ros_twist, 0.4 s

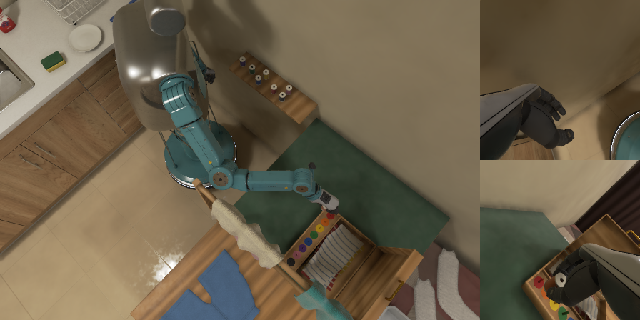R 486 -660 926, 5 -5 -100, 71 -70 7, 20, tips 15 28 125, 21 63 125, 4 62 125. L 163 293 513, -26 -21 -94, -72 -60 34, 30, tips 15 -24 124, 21 -69 125, 4 -69 125. Base. Camera 161 -876 2226, 4 35 -94, 97 -25 -6

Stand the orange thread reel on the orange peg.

right_twist: {linear: {x: 0.001, y: -0.084, z: -0.038}, angular: {x: 0.00, y: 0.01, z: -0.17}}
right_gripper: {position: 0.005}
right_thumb: {thumb_x: 0.000, thumb_y: 0.000, thumb_z: 0.000}
right_index: {index_x: 0.000, index_y: 0.000, index_z: 0.000}
right_middle: {middle_x: 0.000, middle_y: 0.000, middle_z: 0.000}
left_twist: {linear: {x: 0.000, y: 0.000, z: 0.000}, angular: {x: 0.00, y: 0.00, z: 0.00}}
left_gripper: {position: 0.030}
left_thumb: {thumb_x: 0.000, thumb_y: 0.000, thumb_z: 0.000}
left_index: {index_x: 0.000, index_y: 0.000, index_z: 0.000}
left_middle: {middle_x: 0.000, middle_y: 0.000, middle_z: 0.000}
cmd_vel: {linear: {x: 0.000, y: 0.000}, angular: {z: 0.000}}
